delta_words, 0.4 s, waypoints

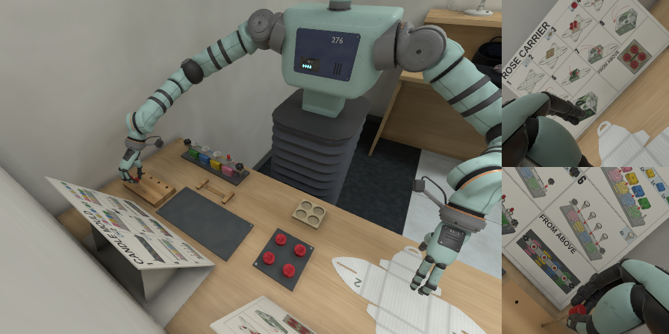R -428 566 572, 0 100 0, -59 0 -81, 7, tips 13 30 104, 20 49 105, 5 49 105. L 338 486 210, 0 100 0, 56 0 83, 81, tips 13 10 103, 18 -89 104, 3 -89 105. Base. Camera 1467, -2 67 74, 100 3 0

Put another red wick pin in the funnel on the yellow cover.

R right 50 up 40 away 30 tipnear 1 ccw 6 close 7t501508498i499495499m500496499 L right 0 tipaway 0 B500500500
